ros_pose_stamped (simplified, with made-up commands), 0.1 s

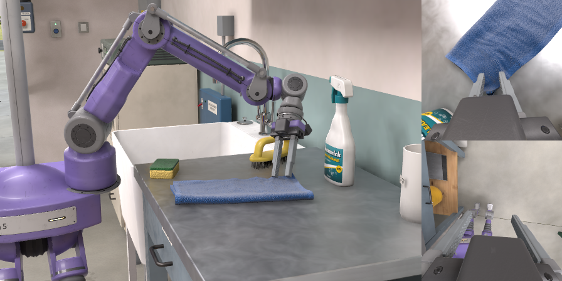R 392 -97 1108, 0 0 -100, 0 -100 0, 80. L 284 614 912, 44 -36 -82, -81 -56 -19, 28. Camera 1512 -8 1324, -92 32 -23, 34 94 -2
right_pose: {position: {x: 0.3925, y: -0.0974, z: 1.1076}, orientation: {x: -1.000, y: 0.000, z: 0.000, w: 0.000}}
right_gripper: {position: 0.0800}
left_pose: {position: {x: 0.2844, y: 0.6138, z: 0.9116}, orientation: {x: 0.831, y: -0.468, z: 0.296, w: 0.051}}
left_gripper: {position: 0.0278}

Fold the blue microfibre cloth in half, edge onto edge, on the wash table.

right_pose: {position: {x: 0.3925, y: -0.0972, z: 1.1076}, orientation: {x: -1.000, y: 0.000, z: 0.000, w: 0.000}}
left_pose: {position: {x: 0.2844, y: 0.6138, z: 0.9118}, orientation: {x: 0.831, y: -0.468, z: 0.296, w: 0.051}}
